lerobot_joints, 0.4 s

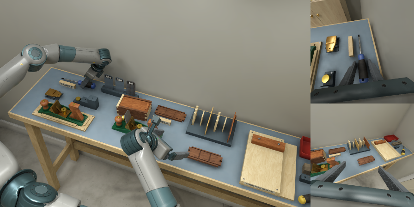R joints 57 67 -27 138 -123 104 61, 565 -415 236, 73 -15 -67, -21 -98 0, 128. L joints 98 10 -128 48 -79 93 139, 754 283 20, -15 50 -85, 96 28 0, 44. Torso joints 674. Base. Camera -80 -747 1200, 58 38 -72, 59 -81 4
{"right_j1.pos": 56.5, "right_j2.pos": 66.7, "right_j3.pos": -26.6, "right_j4.pos": 137.9, "right_j5.pos": -122.8, "right_j6.pos": 103.5, "right_j7.pos": 60.8, "right_grip.pos": 100, "left_j1.pos": 97.8, "left_j2.pos": 10.2, "left_j3.pos": -128.0, "left_j4.pos": 48.4, "left_j5.pos": -79.5, "left_j6.pos": 92.6, "left_j7.pos": 139.3, "left_grip.pos": 34, "t1.pos": 673.9, "forward.pos": 0.0, "left.pos": 0.0, "turn_left.pos": 0.0}

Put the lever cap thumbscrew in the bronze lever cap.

{"right_j1.pos": 56.7, "right_j2.pos": 66.6, "right_j3.pos": -26.7, "right_j4.pos": 138.0, "right_j5.pos": -122.9, "right_j6.pos": 103.8, "right_j7.pos": 60.9, "right_grip.pos": 100, "left_j1.pos": 104.7, "left_j2.pos": 11.8, "left_j3.pos": -123.6, "left_j4.pos": 55.7, "left_j5.pos": -75.8, "left_j6.pos": 94.7, "left_j7.pos": 143.1, "left_grip.pos": 34, "t1.pos": 674.0, "forward.pos": 0.1, "left.pos": 0.1, "turn_left.pos": 0.0}
